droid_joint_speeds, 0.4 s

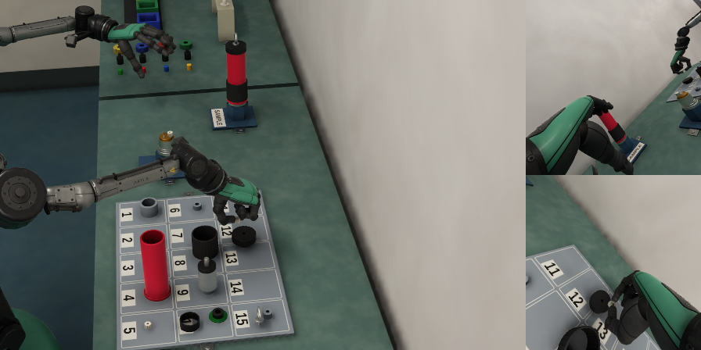R joints 19 42 -15 79 38 -52 9, 544 -408 64, 0 -1 -100, 100 -8 0, 1, tips 17 34 106, 18 56 108, 6 43 68, -10 41 61, -22 40 55. L joints 35 18 -7 52 104 -62 -92, 620 166 154, 39 -60 -70, -39 59 -71, 96, tips 15 12 123, 21 -106 124, 4 -106 125, -12 -107 122, -28 -104 102. Torso joints 341. Base. Camera -124 -1665 1184, 41 71 -58, 86 -50 0

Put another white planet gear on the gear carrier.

[0.07, -0.11, -0.23, 0.37, 0.04, -0.19, -0.17, 1.00, 0.000, 0.000, 0.000, 0.000, 0.000, 0.000, 0.000, 0.000, 0.000, 0.000, 0.000, 0.000, 0.000, 0.000, 0.000, 0.00, 0.00, 0.00, 0.01, 0.00, 0.00, 0.00, 0.00, 0.000, 0.000, 0.000, 0.000, 0.000, 0.000, 0.000, 0.000, 0.000, 0.000, 0.000, 0.000, 0.000, 0.000, 0.000, 0.000, 0.000, 0.000, 0.000]
